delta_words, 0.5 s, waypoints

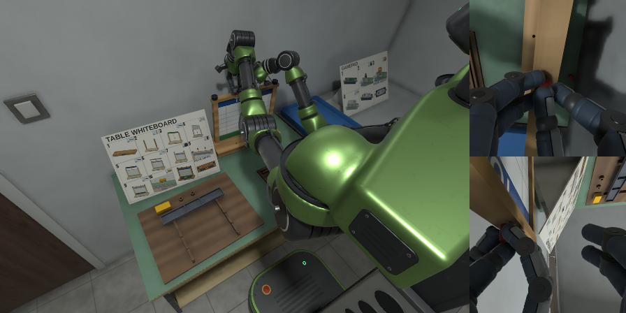R 24 553 891, -71 64 -31, 43 4 -90, 63, tips 0 -40 146, 12 40 146, -12 40 147. L 1 563 928, 2 100 -5, -48 5 88, 5, tips 0 10 145, 12 -11 147, -12 -12 146. Base. Camera 874, 1 73 68, 100 -1 0

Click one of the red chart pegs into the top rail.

R right 23 up 18 away 13 tipnear 2 tipright 1 close 7t500507499i500500500m500500500 L left 2 up 3 away 2 tipaway 0 close 5t500495498i500510496m500507498 B500500500
